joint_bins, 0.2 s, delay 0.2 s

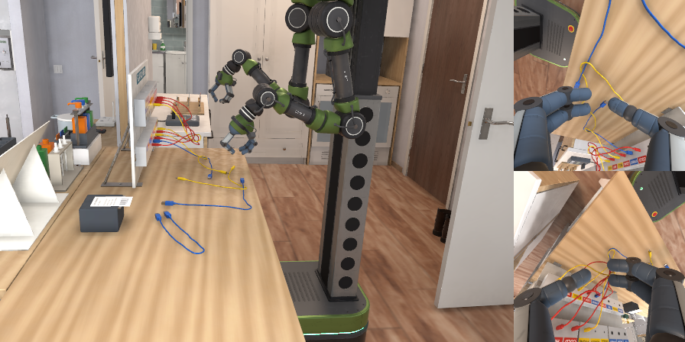R joints 34 -6 136 11 -87 -163, 423 -368 1033, 22 26 -94, -76 64 0, 20, tips 0 -19 130, 12 18 131, -12 18 131. L joints 10 -23 136 6 -72 -164, 381 223 957, 8 -26 -96, 94 34 -1, 21, tips 0 20 130, 12 -18 130, -12 -18 131. Torso joints 688. Base. Camera 528 1843 1429, -13 -94 -31, -99 12 5

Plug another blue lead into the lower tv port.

128 128 128 128 128 128 41 128 128 128 128 128 128 128 128 128 96 126 114 117 143 139 43 128 128 128 128 128 128 128 128 128 128 128 128 128
